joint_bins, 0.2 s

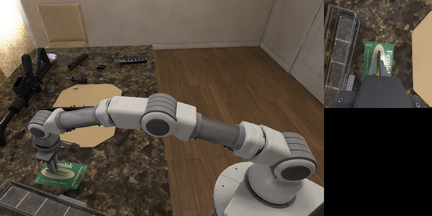R joints -33 67 1 40 -1 59 2, 636 401 941, 19 12 -97, 53 -85 0, 8. Torso joints 328. Camera 68 470 1594, 49 -58 -65, -77 -64 0

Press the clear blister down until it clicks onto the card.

128 121 128 133 128 131 128 141 128
